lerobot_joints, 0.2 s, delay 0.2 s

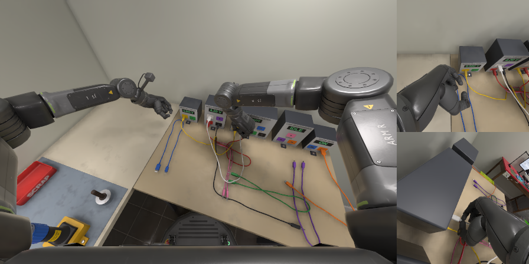R joints 95 21 -116 82 -90 99 -8, 480 -191 868, 6 4 -100, -37 -93 -6, 0, tips 17 38 106, 19 53 107, 7 44 68, -10 41 60, -22 41 54. L joints 90 43 -103 82 -69 42 -142, 545 129 912, -35 -57 -74, -93 13 34, 9, tips 18 -30 107, 18 -64 108, 7 -44 75, -10 -40 66, -21 -39 59. Torso joints 299. Base. Head 0 50. Camera 88 1 1383, 61 0 -79, 0 -100 0
{"right_j1.pos": 95.5, "right_j2.pos": 21.3, "right_j3.pos": -115.5, "right_j4.pos": 82.5, "right_j5.pos": -90.1, "right_j6.pos": 99.4, "right_j7.pos": -7.6, "right_grip.pos": 0, "right_thumb_x.pos": 17.2, "right_thumb_y.pos": 37.7, "right_thumb_z.pos": 106.1, "right_index_x.pos": 19.0, "right_index_y.pos": 52.8, "right_index_z.pos": 107.4, "right_middle_x.pos": 6.6, "right_middle_y.pos": 43.9, "right_middle_z.pos": 68.0, "right_ring_x.pos": -9.8, "right_ring_y.pos": 41.2, "right_ring_z.pos": 60.0, "right_little_x.pos": -21.7, "right_little_y.pos": 40.5, "right_little_z.pos": 54.3, "left_j1.pos": 89.6, "left_j2.pos": 43.2, "left_j3.pos": -103.2, "left_j4.pos": 82.0, "left_j5.pos": -69.0, "left_j6.pos": 41.9, "left_j7.pos": -141.6, "left_grip.pos": 9, "left_thumb_x.pos": 17.6, "left_thumb_y.pos": -29.9, "left_thumb_z.pos": 106.7, "left_index_x.pos": 17.6, "left_index_y.pos": -63.7, "left_index_z.pos": 107.7, "left_middle_x.pos": 6.7, "left_middle_y.pos": -43.6, "left_middle_z.pos": 74.5, "left_ring_x.pos": -9.7, "left_ring_y.pos": -40.2, "left_ring_z.pos": 65.8, "left_little_x.pos": -21.4, "left_little_y.pos": -38.8, "left_little_z.pos": 59.4, "t1.pos": 298.9, "forward.pos": 0.0, "left.pos": 0.0, "turn_left.pos": 0.0, "pan.pos": 0.1, "tilt.pos": 50.0}

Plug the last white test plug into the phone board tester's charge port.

{"right_j1.pos": 95.1, "right_j2.pos": 20.7, "right_j3.pos": -115.8, "right_j4.pos": 79.6, "right_j5.pos": -90.7, "right_j6.pos": 99.1, "right_j7.pos": -10.1, "right_grip.pos": 0, "right_thumb_x.pos": 17.6, "right_thumb_y.pos": 40.7, "right_thumb_z.pos": 104.6, "right_index_x.pos": 19.3, "right_index_y.pos": 49.8, "right_index_z.pos": 105.8, "right_middle_x.pos": 6.5, "right_middle_y.pos": 43.6, "right_middle_z.pos": 68.1, "right_ring_x.pos": -9.9, "right_ring_y.pos": 41.5, "right_ring_z.pos": 60.2, "right_little_x.pos": -21.0, "right_little_y.pos": 40.1, "right_little_z.pos": 54.9, "left_j1.pos": 89.6, "left_j2.pos": 43.2, "left_j3.pos": -103.2, "left_j4.pos": 82.0, "left_j5.pos": -69.0, "left_j6.pos": 41.9, "left_j7.pos": -141.6, "left_grip.pos": 9, "left_thumb_x.pos": 17.6, "left_thumb_y.pos": -29.8, "left_thumb_z.pos": 106.8, "left_index_x.pos": 17.9, "left_index_y.pos": -63.5, "left_index_z.pos": 108.2, "left_middle_x.pos": 6.6, "left_middle_y.pos": -43.7, "left_middle_z.pos": 74.7, "left_ring_x.pos": -9.7, "left_ring_y.pos": -40.1, "left_ring_z.pos": 65.8, "left_little_x.pos": -20.8, "left_little_y.pos": -39.5, "left_little_z.pos": 58.7, "t1.pos": 298.9, "forward.pos": 0.1, "left.pos": 0.0, "turn_left.pos": 0.0, "pan.pos": 0.1, "tilt.pos": 50.0}
